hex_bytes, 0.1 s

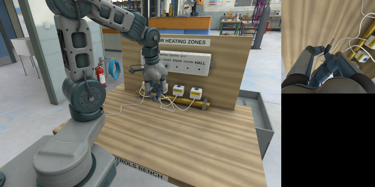R 72 340 669, 18 98 10, 79 -20 57, 4, tips 0 -26 163, -22 0 96, 0 -4 153, 16 0 127. Base. Camera 516, -1 45 89, 100 3 0

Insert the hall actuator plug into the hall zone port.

7CA8CC7E978B89098CFFF800800800800800800800800800800800800800800800
